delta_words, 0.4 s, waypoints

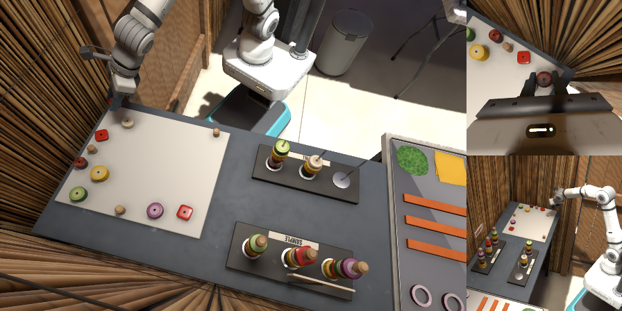R -316 585 457, -49 85 -20, -38 0 92, 32. Camera 665, 6 89 45, 100 -6 0

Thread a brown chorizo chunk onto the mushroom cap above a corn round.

R right 94 up 25 near 30 ccw 10 close 2
